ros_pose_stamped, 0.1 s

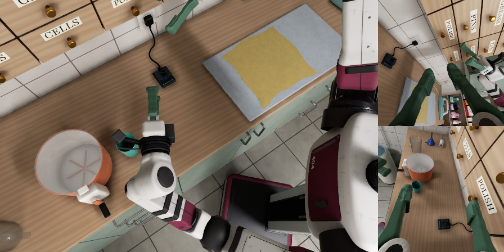R 550 -317 479, 69 42 -59, 52 -86 -1, 100. L 538 -116 407, 29 -95 -11, -2 -12 99, 25. Camera 391 148 960, 8 -35 -93, -98 -20 -1
right_pose: {position: {x: 0.5500, y: -0.3175, z: 0.4795}, orientation: {x: -0.859, y: -0.236, z: -0.436, w: 0.126}}
right_gripper: {position: 0.1000}
left_pose: {position: {x: 0.5378, y: -0.1158, z: 0.4074}, orientation: {x: 0.739, y: 0.089, z: 0.116, w: 0.657}}
left_gripper: {position: 0.0247}

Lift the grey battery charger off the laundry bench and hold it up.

right_pose: {position: {x: 0.5500, y: -0.3170, z: 0.4795}, orientation: {x: -0.859, y: -0.236, z: -0.436, w: 0.127}}
left_pose: {position: {x: 0.5357, y: -0.1283, z: 0.4182}, orientation: {x: 0.734, y: 0.105, z: 0.099, w: 0.664}}
left_gripper: {position: 0.0235}
